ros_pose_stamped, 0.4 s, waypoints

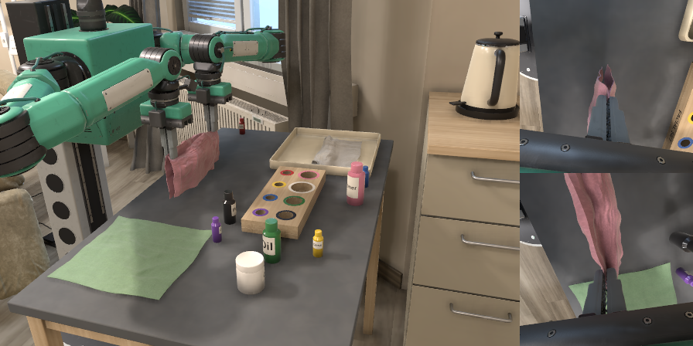R 386 -240 952, 0 0 -100, 99 -10 0, 3. L 404 -33 950, -1 0 -100, 100 -9 -1, 2. Base. Camera 917 -1161 1355, -29 87 -41, 95 30 -4
right_pose: {position: {x: 0.3864, y: -0.2398, z: 0.9515}, orientation: {x: -0.742, y: -0.671, z: 0.000, w: 0.001}}
right_gripper: {position: 0.0031}
left_pose: {position: {x: 0.4041, y: -0.0333, z: 0.9501}, orientation: {x: -0.740, y: -0.673, z: 0.002, w: 0.004}}
left_gripper: {position: 0.0022}
base: {forward: 0.0000, left: 0.0000, turn_left: 0.000}

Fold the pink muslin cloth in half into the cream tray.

right_pose: {position: {x: 0.3872, y: -0.2396, z: 0.9660}, orientation: {x: -0.740, y: -0.673, z: 0.001, w: 0.003}}
right_gripper: {position: 0.0046}
left_pose: {position: {x: 0.4052, y: -0.0330, z: 0.9648}, orientation: {x: -0.737, y: -0.676, z: 0.004, w: 0.003}}
left_gripper: {position: 0.0016}
base: {forward: -0.0004, left: 0.0003, turn_left: 0.000}
